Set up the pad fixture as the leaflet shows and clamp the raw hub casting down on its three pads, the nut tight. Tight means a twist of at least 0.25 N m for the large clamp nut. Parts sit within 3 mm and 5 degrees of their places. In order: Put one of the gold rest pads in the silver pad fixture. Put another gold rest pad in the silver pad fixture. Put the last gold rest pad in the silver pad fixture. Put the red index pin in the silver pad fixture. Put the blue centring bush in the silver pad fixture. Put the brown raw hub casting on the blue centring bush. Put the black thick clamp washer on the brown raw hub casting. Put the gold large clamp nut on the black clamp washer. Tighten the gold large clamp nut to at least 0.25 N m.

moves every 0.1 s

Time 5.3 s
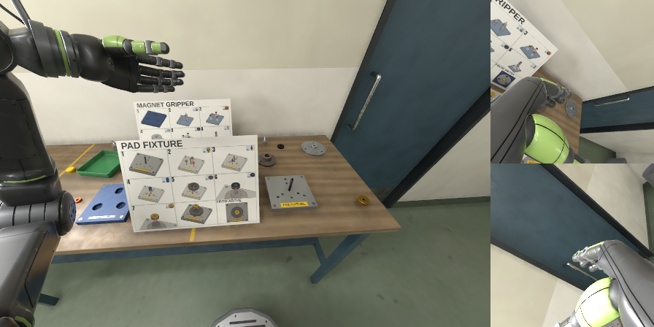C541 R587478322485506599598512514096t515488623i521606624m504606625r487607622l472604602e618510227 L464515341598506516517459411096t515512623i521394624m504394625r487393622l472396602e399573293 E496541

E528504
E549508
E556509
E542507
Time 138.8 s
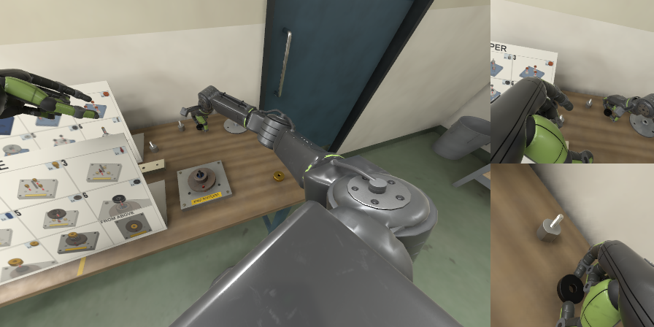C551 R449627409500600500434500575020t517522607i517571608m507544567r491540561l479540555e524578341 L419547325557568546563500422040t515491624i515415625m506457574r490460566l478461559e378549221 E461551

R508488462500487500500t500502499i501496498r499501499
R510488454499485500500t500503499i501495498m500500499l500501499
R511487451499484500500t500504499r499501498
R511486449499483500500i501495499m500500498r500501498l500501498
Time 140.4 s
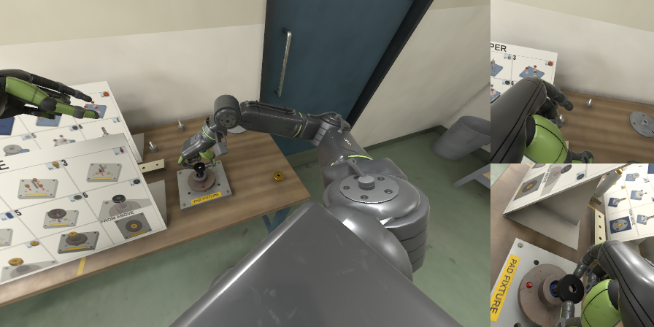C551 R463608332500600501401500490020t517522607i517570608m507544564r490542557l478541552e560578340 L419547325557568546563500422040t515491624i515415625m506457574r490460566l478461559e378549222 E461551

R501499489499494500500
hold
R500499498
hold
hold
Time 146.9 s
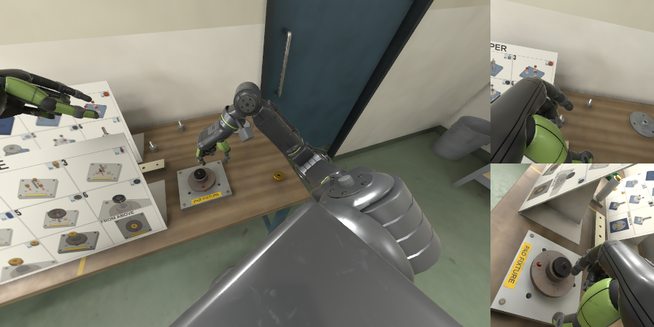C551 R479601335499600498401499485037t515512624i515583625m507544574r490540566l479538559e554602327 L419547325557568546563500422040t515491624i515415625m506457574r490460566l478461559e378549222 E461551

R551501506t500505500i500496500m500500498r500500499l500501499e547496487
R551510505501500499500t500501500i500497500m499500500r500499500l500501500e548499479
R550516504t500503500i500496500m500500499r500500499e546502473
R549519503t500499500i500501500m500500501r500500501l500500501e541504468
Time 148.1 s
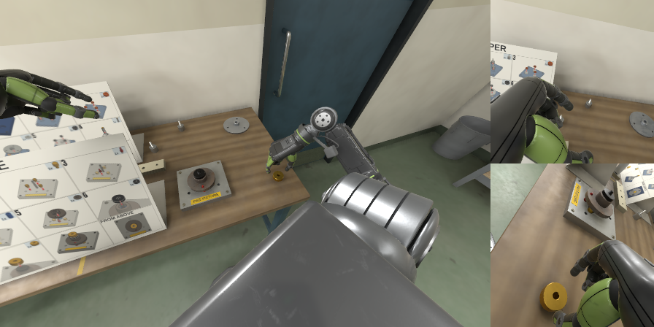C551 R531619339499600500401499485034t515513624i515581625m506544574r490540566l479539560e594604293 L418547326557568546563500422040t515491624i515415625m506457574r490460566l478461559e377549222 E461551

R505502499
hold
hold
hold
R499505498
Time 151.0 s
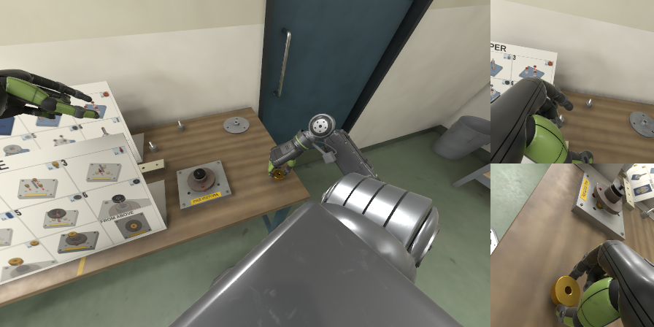C551 R531624338500600500402500482021t515522624i515571625m507544568r490540560l479540555e594605290 L418547326557568546563500422040t515491624i515415625m506457574r490460566l478461559e377549222 E461551

R488493497500491500500
R478491496500488500500t501514497i501486497m500500497r500501497l500501498
R467488495500485500500m500500497l500501498
R458485495500483500500
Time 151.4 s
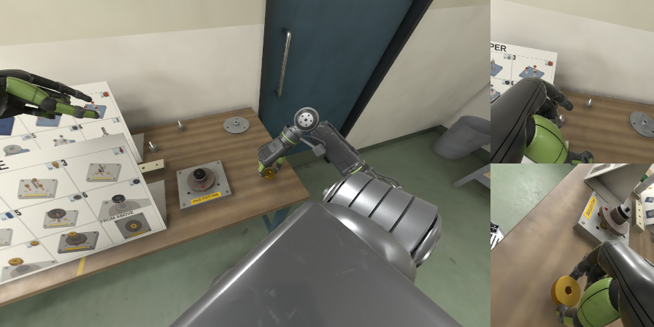C551 R519620337501600500407501463020t515522624i514570625m507544564r490541557l479541552e591602301 L418547326557568546563500422040t515491624i515415625m506457574r490460566l478461559e377549222 E461551

R454483494500482501500m500501498r499501499l500501499e473492545
R453483494500482501500e463497542
R456483494500482501500e461494539
R460483494500482501500r500502499e463490535
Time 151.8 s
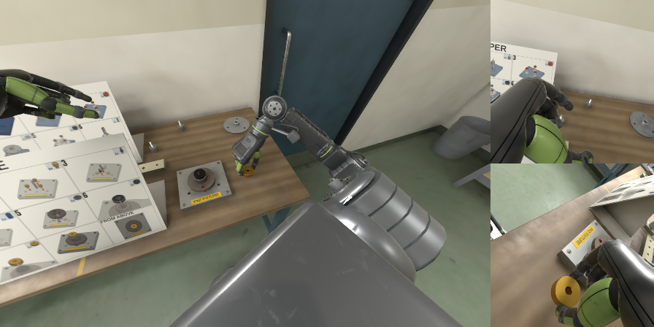C551 R500614335501600500421501439021t515522624i514571625m507545563r490542556l478542551e578599320 L418547326557568546563500422040t515491624i515415625m506457574r490460566l478461559e378549222 E461551

R466485494500482501500e464491529
R471487495500482501500e466491524
R474488496500483501500e467490521
R475488496501483501500e467488520
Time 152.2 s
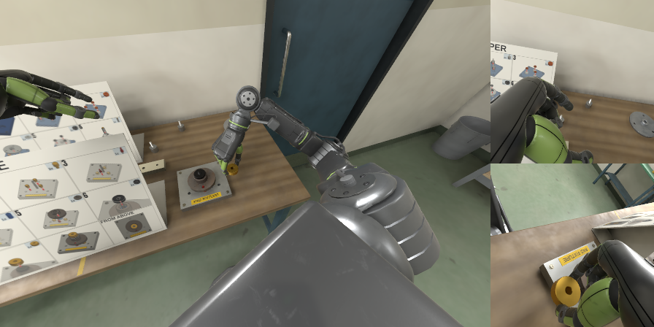C551 R488609334500600500440500420021t515522624i514571625m507545563r490543556l478542551e563594331 L419547325557568546563500422040t515491624i515415625m506457574r490460566l478461559e378549222 E461551

R472487495501482501500e463486519
R467486495500482500500e458482519
R463486494500483500500e456478517
R462487494500484500500e457477514
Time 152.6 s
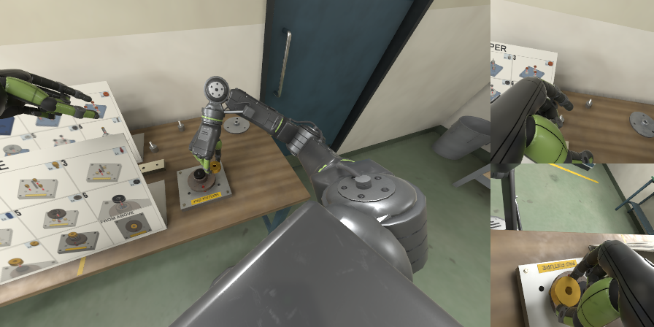C551 R473604332501600500463500407021t515522624i514571625m507545563r490543556l478542551e546587339 L419547325557568546563500422040t515491624i515415625m506457574r490460566l478461559e378549222 E461551

R466490494500486501500e462478510
R475494495500489501500e471481507
R484498497501492501500e481486504
R493501498501494501500e489492502
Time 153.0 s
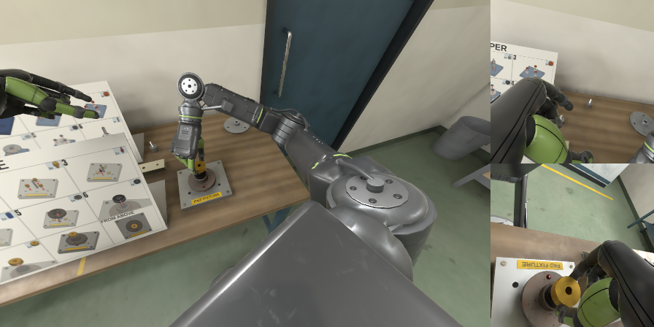C551 R463602331500600500478500402021t515522624i514571625m507545563r490543556l478542551e533578342 L419547325557568546563500422040t515491624i515415625m506457574r490460566l478461559e378549222 E461551

R498501499500496500500e494495501
hold
Rt500514497i503485497
hold
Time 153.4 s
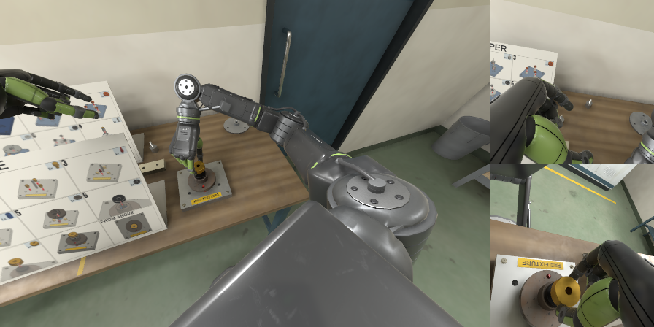C551 R462603331500600500481500402021t515522624i515570625m507545563r490543556l478542551e532577343 L419547325557568546563500422040t515491624i515415625m506457574r490460566l478461559e378549222 E461551

hold
Re501494502
Re504483506
Re507477507
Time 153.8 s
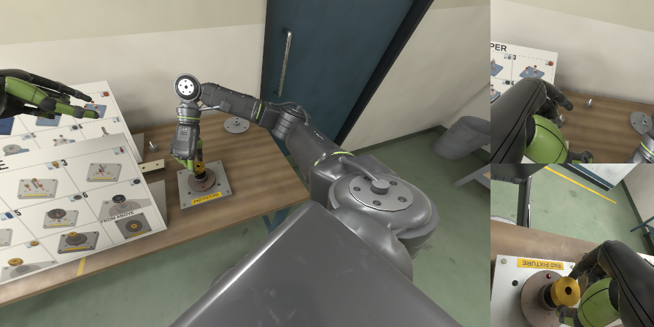C551 R462603331500600500481500402021t514522624i516570626m507545563r490543556l478542551e533574344 L419547325557568546563500422040t515491624i515415625m506457574r490460566l478461559e378549222 E461551

Re505473507
Re504472506
R501499499e503473505
Re503476503
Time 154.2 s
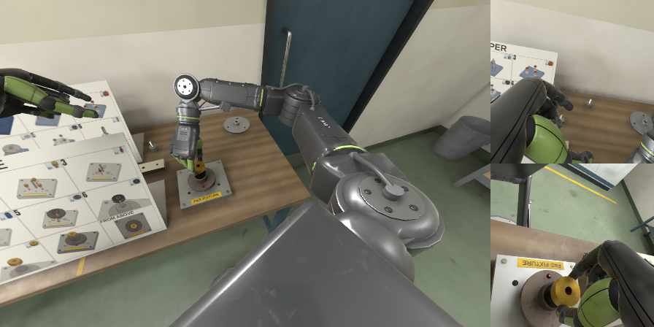C551 R462602331500600500480500402021t514522624i516570626m507545563r490543556l478542551e536562346 L419546325557568546563500422040t515491624i515415625m506457574r490460566l478461559e378549222 E461551

Re500476502
R501498499500499500500e498472502
hold
Re497475499 Le500502502
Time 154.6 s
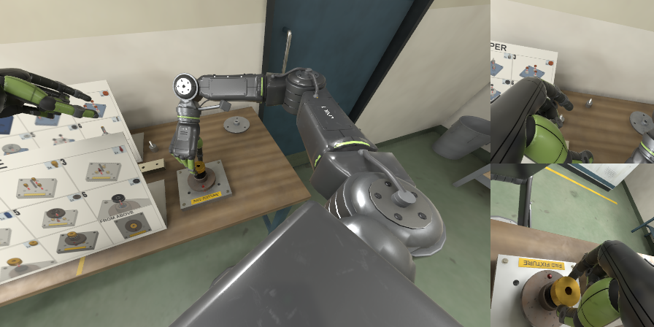C551 R462602331500600500481500402021t514522624i516570626m507545563r490543556l478542551e536552347 L419546325557568546563500422040t515491624i515415625m506457574r490460566l478461559e378549222 E461551

Rt502514497i501486496e497467498
R501498499e496470497
Re493478497
R501498499e493481497
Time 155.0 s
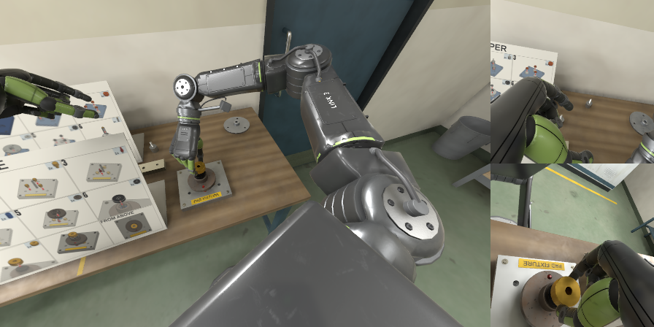C551 R462603331500600500481500402021t514522624i515570625m507545563r490543556l478542551e535540346 L419547325557568546563500422040t515491624i515415625m506457574r490460566l478461559e378549222 E461551

Re495489498
hold
hold
hold
R500499498500500498500
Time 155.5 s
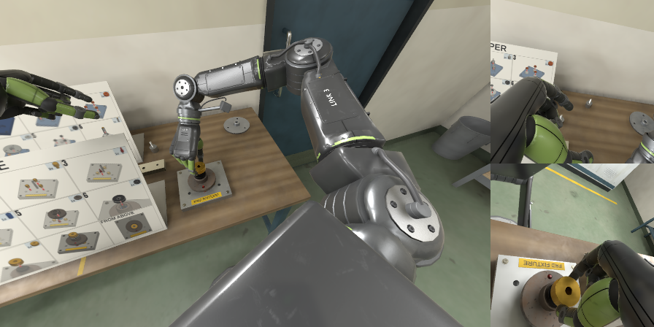C551 R462603331500600500481500402021t514522624i515570625m507545563r490543556l478542551e534537345 L419547325557568546563500422040t515491624i515415625m506457574r490460566l478461559e378550222 E461551

R499500497
R499500497500500498500
R500500498
R501501499
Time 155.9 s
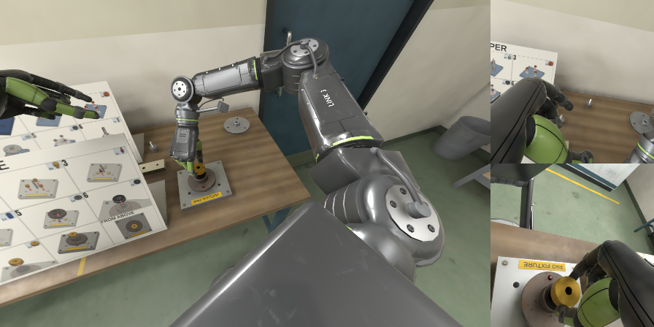C551 R462603330503600500481500402021t514522624i515570625m507545563r490543556l478542551e532537345 L419547325557568546563500422040t515491624i515415625m506457574r490460566l478461559e378550222 E461551

R501501499
R501501499
R501502499
R500503499
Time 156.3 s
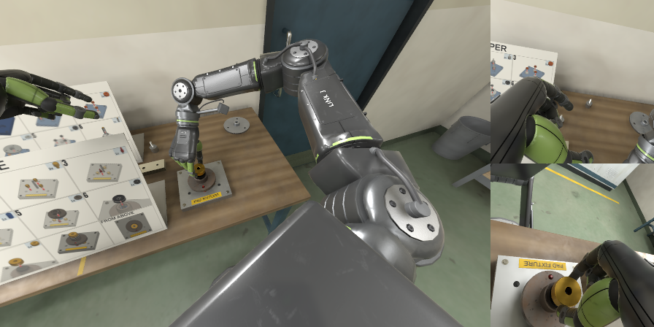C551 R462605331502600500481500402021t513522624i515570625m507545563r490543556l478542551e532538345 L419547325557568546563500422040t515491624i515415625m506457574r490460566l478461559e378550222 E461551

R501502499500501500500
R503500499500507501500t504514497i502486497
R504500499501516502500
R504500499501532502500e529495500
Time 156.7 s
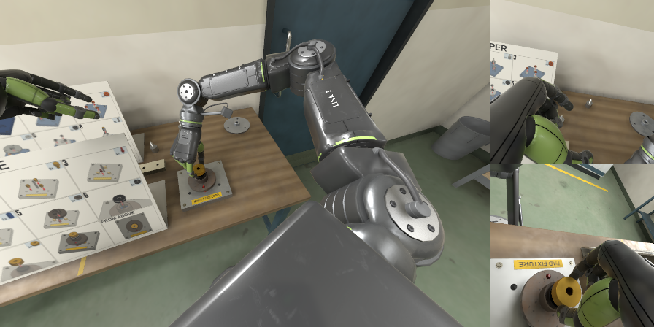C551 R462605331501600501464501407021t513522624i515570625m507545563r490543556l478542551e537538346 L419547325557568546563500422040t515491624i515415625m506457574r490460566l478461559e378550222 E461551

R503500499500546501500e540494498
R503500499500550500500
R503500498500548500500
R503500498500539500500
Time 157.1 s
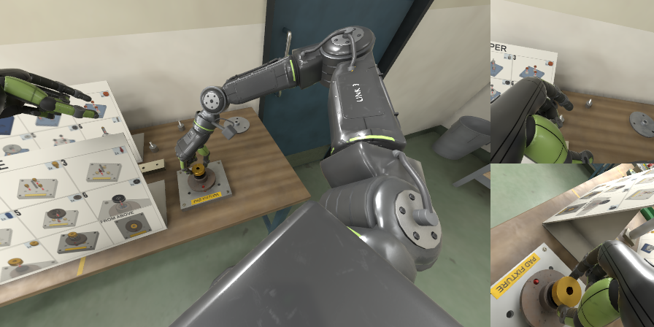C551 R462605331500600500412500453021t513522624i514571625m507545563r490543556l478542551e551532344 L419546325557568546563500422040t515491624i515415625m506457574r490460566l478461559e378549222 E461551

R503500497500528500500
R503500497500522500500
R502500497500521500500e491469490
R503500497500520500500
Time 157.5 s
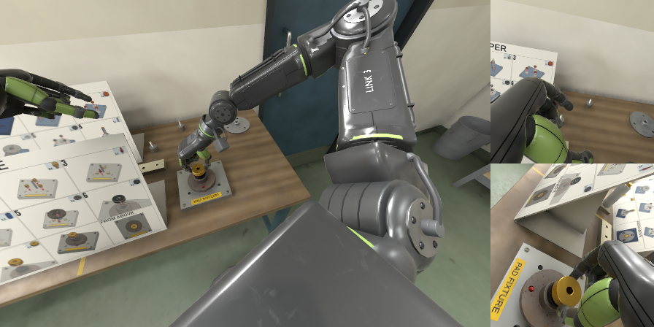C551 R462605331500600500401500485021t513522624i514571625m507545563r490543556l478542551e552522340 L419547325557568546563500422040t515491624i515415625m506457574r490460566l478461559e378550222 E461551

R503500497500520499500e486473489
R503500496500519499500e493489495
R503500496500519499500e500503501
R502500496499519500500e506516507
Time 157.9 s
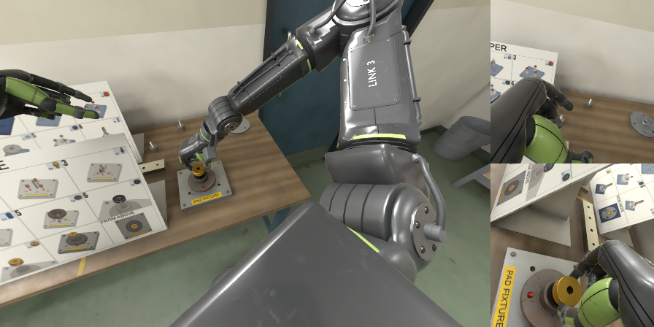C551 R462605331500600500401500513020t513523624i514572625m507545563r490543556l478542551e550515337 L419547325557568546563500422040t515491624i515415625m506457574r490460566l478461559e378549222 E461551

R502500496500519500500t506513498e506521509
R502500496500519500500e503522509
R501500496500528499500e496527511
R501500496500541499500e481524511
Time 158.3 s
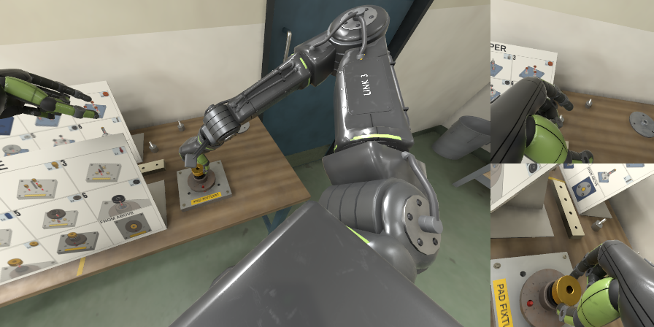C551 R462605331500600500413500549020t515523624i514572625m507545563r490543556l478542551e551525341 L419547325557568546563500422040t515491624i515415625m506457574r490460566l478461559e378549222 E461551

R500500497500550500500e462511507
R500500497500553500500
R499500497501554500500e442497497
R499500498501554499500
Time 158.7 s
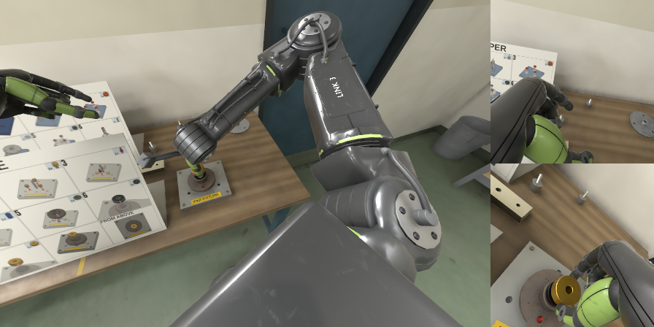C551 R462605331499600500474500596020t516523624i514571625m507545563r490543556l478542551e533527343 L419547325557568546563500422040t515491624i515415625m506457574r490460566l478461559e378549222 E461551

R499500498501542499500t502513497e456500493
R499500498501521499500
R500500499500506500500
hold
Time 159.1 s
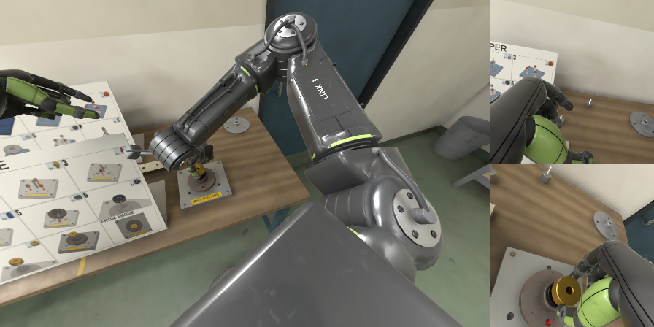C551 R463605331500600500502500600021t514523624i514571625m507545563r490543556l478542551e522527341 L419547326557568546563500422040t515491624i515415625m506457574r490460566l478461559e378550222 E461551

hold
R499500499500497500500t502507499i501492499
R499499499500492500500t499500500i499500500
R500499499500475500500t500498500i500502500
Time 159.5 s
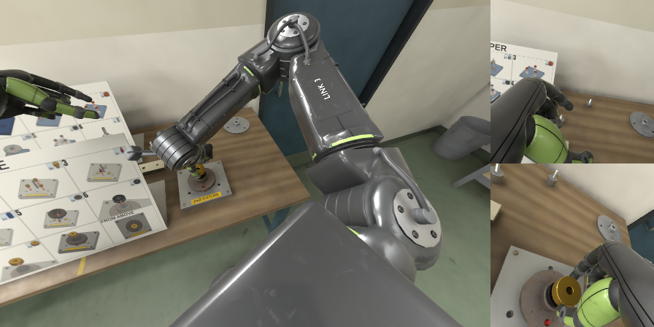C551 R462605331500600500492500600022t514522624i514573626m507545563r490543556l478542551e523527342 L419547326557568546563500422040t515491624i515415625m506457574r490460566l478461559e378550222 E461551

R500500499500458500500t500496500i501504500e539500506
R502499499500450500500t501494500i501505500m500499503r500499502l500499501
R502498498499448501500m500499507r500497503l500498504e555505503
R502498498499448501500m500498507r500499505l500499503
